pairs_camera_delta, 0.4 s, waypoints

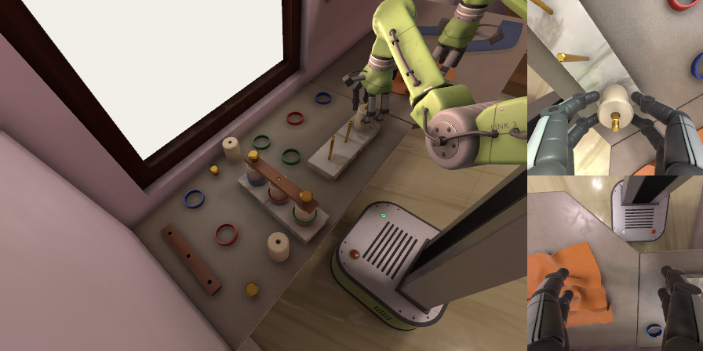R 506 -297 730, 9 58 81, -69 63 -37, 126, tips 18 -74 147, 18 74 147, -18 74 147, -18 -74 147. L 300 -186 740, 9 58 81, -16 -80 58, 43, tips 19 29 146, 18 -30 146, -18 -29 146, -18 30 146. Base. Camera 603, -9 -58 -81

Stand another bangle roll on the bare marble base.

R: position x=+0 y=+0 z=+0 | L: position x=-33 y=-35 z=-59 rotation rx=-0.2 ry=-0.2 rz=+0.3 grip=+1 thumb thumb_x=-1 thumb_y=+0 thumb_z=+1 index index_x=+0 index_y=+0 index_z=+1 middle middle_x=+0 middle_y=-1 middle_z=+1 ring ring_x=+0 ring_y=+0 ring_z=+1 | base forward=-1 left=+0 turn_left=+0.0
